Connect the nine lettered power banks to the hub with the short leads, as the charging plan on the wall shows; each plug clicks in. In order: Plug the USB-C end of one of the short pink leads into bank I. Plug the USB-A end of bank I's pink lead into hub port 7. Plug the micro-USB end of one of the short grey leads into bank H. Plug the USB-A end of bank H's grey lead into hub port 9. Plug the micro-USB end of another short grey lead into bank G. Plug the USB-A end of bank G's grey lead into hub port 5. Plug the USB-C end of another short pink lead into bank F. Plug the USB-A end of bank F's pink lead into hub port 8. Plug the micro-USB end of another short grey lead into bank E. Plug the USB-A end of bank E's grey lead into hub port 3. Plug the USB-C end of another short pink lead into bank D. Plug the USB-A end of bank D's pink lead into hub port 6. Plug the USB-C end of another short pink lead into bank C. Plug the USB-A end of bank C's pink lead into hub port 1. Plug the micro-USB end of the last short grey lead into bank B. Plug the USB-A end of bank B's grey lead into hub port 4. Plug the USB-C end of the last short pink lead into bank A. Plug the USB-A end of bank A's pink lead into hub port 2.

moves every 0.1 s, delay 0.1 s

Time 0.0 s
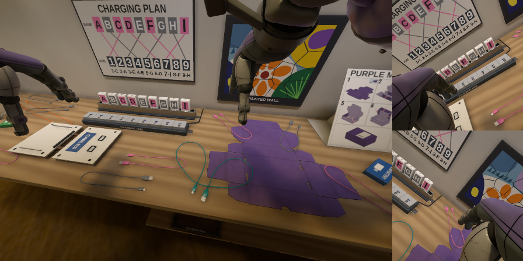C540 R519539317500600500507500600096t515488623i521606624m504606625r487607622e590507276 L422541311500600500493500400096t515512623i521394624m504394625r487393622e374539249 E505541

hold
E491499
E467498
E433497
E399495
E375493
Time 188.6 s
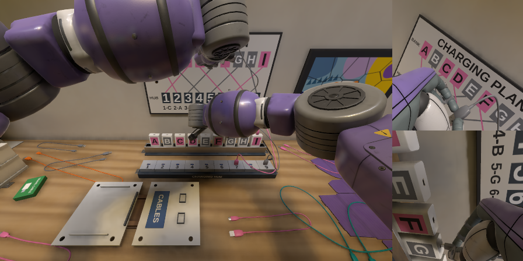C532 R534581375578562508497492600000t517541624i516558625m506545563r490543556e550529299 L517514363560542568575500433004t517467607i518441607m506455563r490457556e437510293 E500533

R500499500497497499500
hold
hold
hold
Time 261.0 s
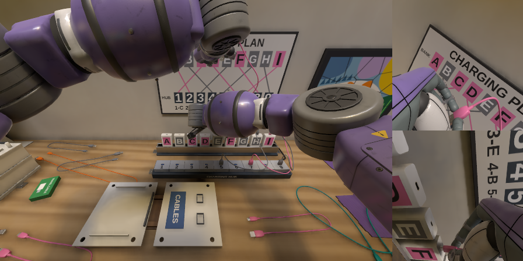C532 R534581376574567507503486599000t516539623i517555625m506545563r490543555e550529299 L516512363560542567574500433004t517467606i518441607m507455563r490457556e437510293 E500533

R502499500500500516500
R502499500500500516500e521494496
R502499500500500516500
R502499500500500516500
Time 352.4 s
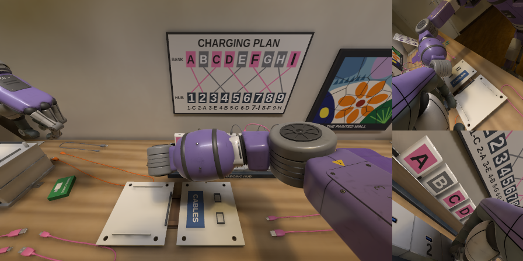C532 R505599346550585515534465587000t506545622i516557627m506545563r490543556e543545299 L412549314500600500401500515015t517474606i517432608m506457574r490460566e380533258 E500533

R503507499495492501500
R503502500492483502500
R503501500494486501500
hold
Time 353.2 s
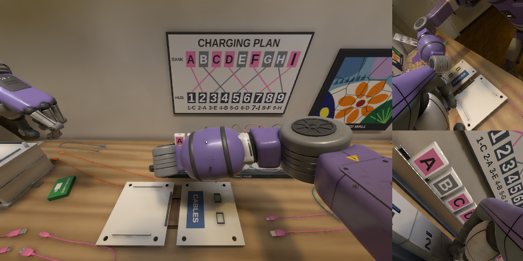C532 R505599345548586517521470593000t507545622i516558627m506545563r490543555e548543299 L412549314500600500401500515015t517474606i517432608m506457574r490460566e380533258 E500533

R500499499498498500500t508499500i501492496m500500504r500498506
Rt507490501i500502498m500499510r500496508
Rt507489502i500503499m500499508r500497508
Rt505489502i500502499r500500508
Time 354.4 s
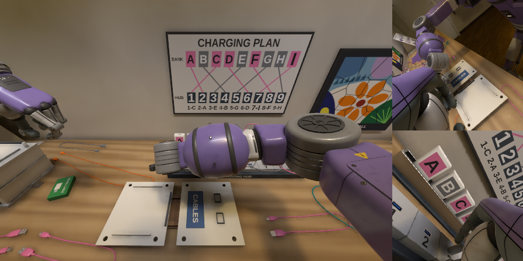C532 R504597345548586515515475596019t517521624i515567624m506544574r490541569e549541299 L412549314500600500401500515015t517474606i517432608m506457574r490460566e380533258 E500533

R495490503489494489500t497507500
R496492503491494490500t498506500i500499500r500499499
R497494502494495493500e492490500
R498497501497498496500
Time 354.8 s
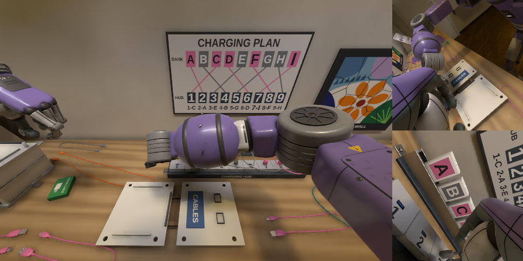C532 R503593345558581509505486599015t515525624i515567625m506544574r490541567e544537299 L412549314500600500401500515015t517474606i517432608m506457574r490460566e380533258 E500533

hold
R500500500499500500500
hold
hold
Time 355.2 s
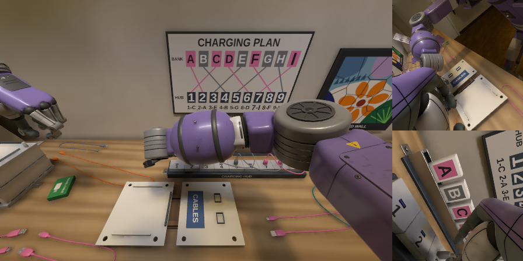C532 R502592346562578507502490599013t515527625i515567625m506544574r490540566e543535299 L412549314500600500401500515015t517474606i517432608m506457574r490460566e380533258 E500533

R498491500
R497479499
R496461499
R498448500
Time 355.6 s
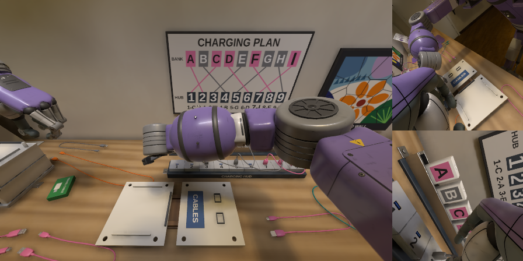C532 R502588346562578507502490599013t515527625i515567625m506544574r490540566e543533299 L412549314500600500401500515015t517474606i517432608m506457574r490460566e380533257 E500533

R500439500e502461495 Le500501500
R505441499t500499500i500501500e503454492 L501500500t500498500i500502500
R517452498500501500500e512453489 L508501501500496500500i500502499m500500499
R532467496500503500500e526465489 L517502501500490500500i500502500m500499500
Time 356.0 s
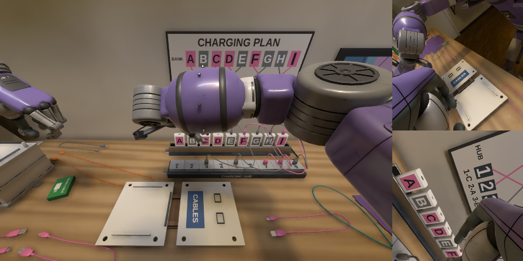C532 R502565345562578507502490599013t515527625i515567625m506544574r490540566e544519297 L412549314500600500401500515015t517474606i517432608m506457574r490460566e380533258 E500533

R549481494500504500500e541477489 L529504502500482500500t500498499i500502499m500500499
R559490493500505500500e549479485 L539505502501476500500t501500500i500500501m500500501
R563494492500505500500e552486483 L544505503501473500500t500499500i500502500m500501500
R563494492500505500500e552492481 L545505502500472499500t500501501i500499501m500500501
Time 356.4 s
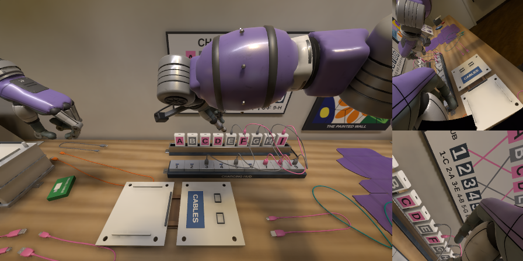C532 R520556343562579505506489599015t515526625i515567625m506544574r490540566e559507292 L422551315499600500400499492011t517472606i518434607m506456574r490460566e379534254 E500533

R562496492500505501500 L545506503500472499500
R562495492500505501500 L545506503501473499500i500499500
R564495492499506500500 L547506503501472499500
R564495492499506500500 L547505502500472499500
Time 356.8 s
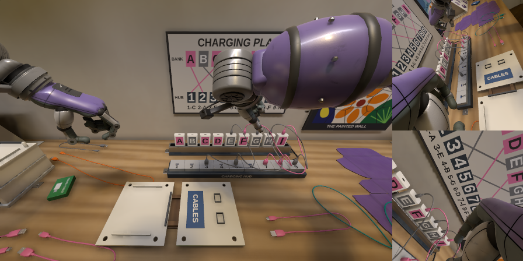C532 R545553340561579501513489599015t515526625i515567625m506544574r490540566e581506284 L441553317499600500411499455012t517472607i518434608m506457574r490460566e379534254 E500533

R563495492500505500500 L546505503500472500500e512492522
R563495492500505500500 L546506503501472500500
R563494492500505500500 L546506503501472500500
R560495492500505500500e532512466 L547506503501471499500
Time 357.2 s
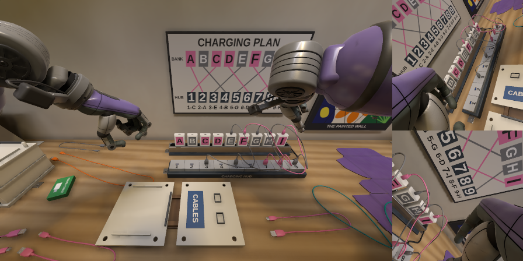C532 R568551337560580497519489598015t515526625i515567625m506544574r490540566e599510271 L457555318499600499432499427012t517472607i518434608m506457574r490460566e384531263 E500533

R549496493500504499500 L547505503500471499500
R533498496 L545505502500472500500
R516499498500501500500 L544506503500472500500
R506499500 L543506503501473500500e556486535
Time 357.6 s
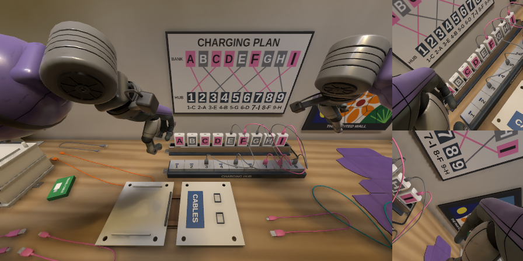C532 R592550334560579493525490596015t515526625i515567625m506544574r490540566e610514260 L478558319500600499470499404012t517472607i518434608m506457574r490460566e399527280 E500533

R500499500 L536505502501478500500e548489526
L524503501501485500500e532492515
L512502501
hold
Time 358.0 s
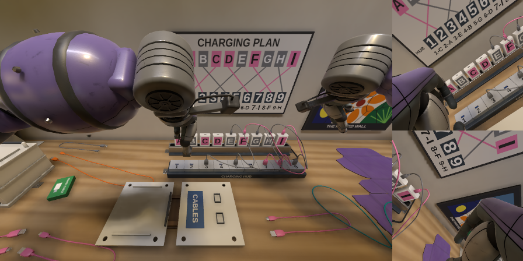C532 R593550333560580492526490596015t515526625i515567625m506544574r490540566e610515259 L493560320500600500501500400012t517472607i518434608m506457574r490460566e418523291 E500533

hold
hold
hold
B498497500
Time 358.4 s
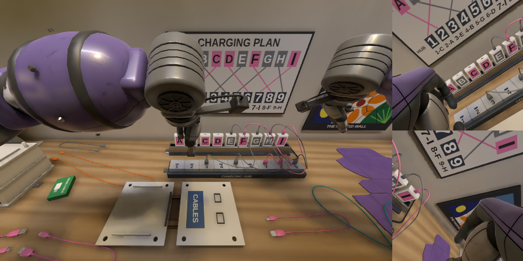C532 R593549333560580493526490596015t515526625i515567625m506544574r490540566e610515259 L494560320500600501503501400012t517472607i518434608m506457574r490460566e420522291 E500533

B495492500
L501500499500499500500 B492486500
B489480500
L502500499500500500500 B486474500
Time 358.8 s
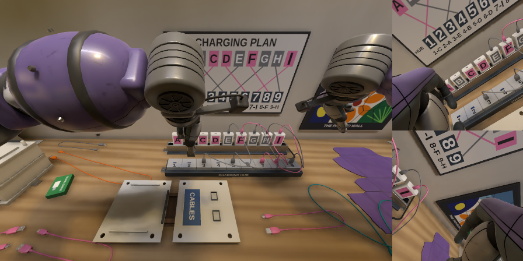C532 R593549333560580492526490596015t515526625i515567625m506544574r490540566e610515259 L494560320500600500504500400012t517472607i518434608m506457574r490460566e419522292 E500533

B483470499
B481467499
B479465499
L500499500 B479463500
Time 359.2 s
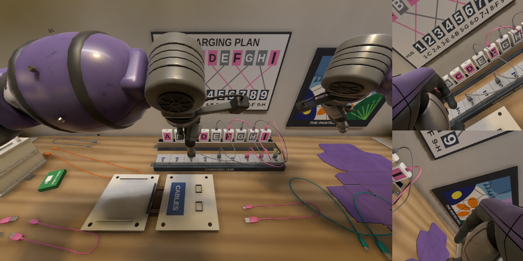C532 R593549333560580492526490596015t515526625i515567625m506544574r490540566e608515260 L494560320500600500503500400012t517472607i518434608m506457574r490460566e418522293 E500533

B479462500
B479463500
B479464499
B480466499
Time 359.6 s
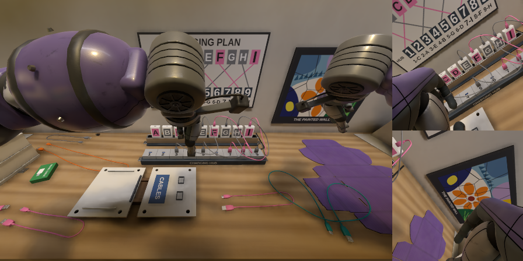C532 R593550333560580492526490596015t515526625i515567625m506544574r490540566e608515260 L494560320500600500503500400012t517472607i518434608m506457574r490460566e418522292 E500533

B482469499
B484473500
B487478500
B490483500
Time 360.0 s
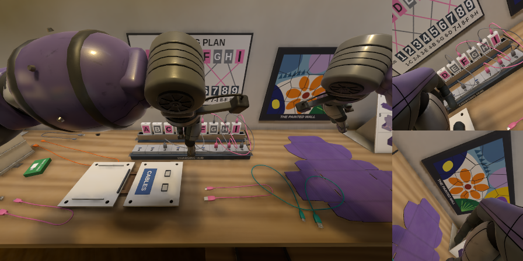C532 R593550333560580493526490596015t515526625i515567625m506544574r490540566e610515259 L494560320500600500503500400012t517472607i518434608m506457574r490460566e419522292 E500533

B494489500
hold
hold
hold
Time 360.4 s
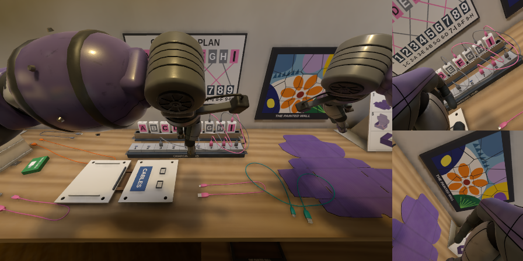C532 R593550333560580493526490596015t515526625i515567625m506544574r490540566e610515259 L494560320500600500503500400012t517472607i518434608m506457574r490460566e419522291 E500533

hold
hold
hold
hold
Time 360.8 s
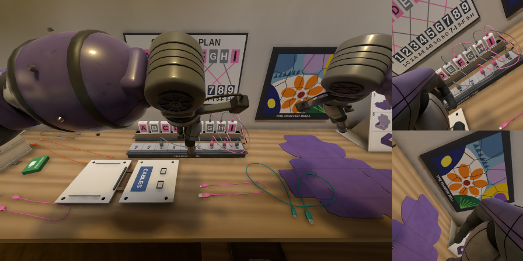C532 R593549333560580493526490596015t515526625i515567625m506544574r490540566e610515259 L494560320500600500503500400012t517472607i518434608m506457574r490460566e419522291 E500533

L500510500
L501523500
L501539500
L502550501
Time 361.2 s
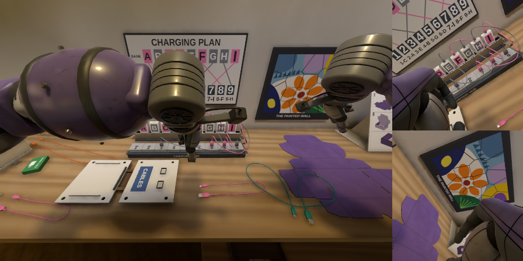C532 R593549333560580493526490596015t515526625i515567625m506544574r490540566e610515259 L494566320500600500503500400012t517472607i518434608m506457574r490460566e420525292 E500533

L502556500e499529502
L502554500e499527501
L501548500e499526500
L500542500e502523500
